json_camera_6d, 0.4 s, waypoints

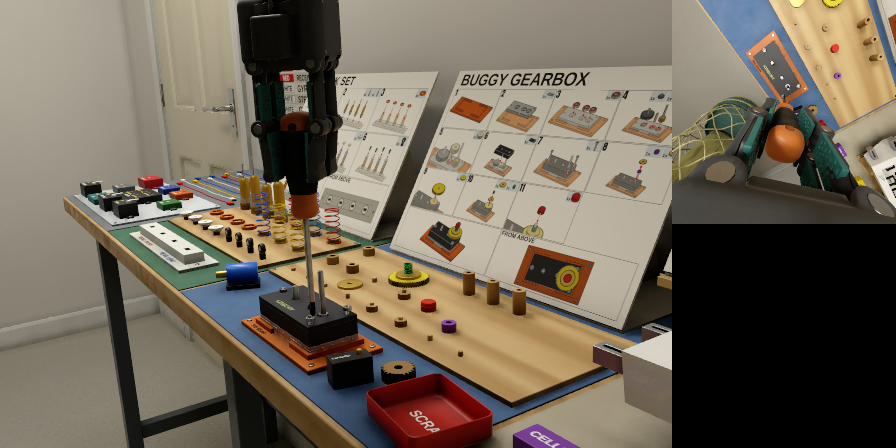R -34 -62 643, 6 97 25, 94 3 -35, 30. Camera 291, -6 -97 -24
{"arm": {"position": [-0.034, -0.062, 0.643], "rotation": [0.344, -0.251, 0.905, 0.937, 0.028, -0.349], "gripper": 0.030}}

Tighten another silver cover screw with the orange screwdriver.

{"arm": {"position": [-0.037, -0.058, 0.644], "rotation": [0.930, -0.146, 0.339, 0.363, 0.206, -0.909], "gripper": 0.021}}
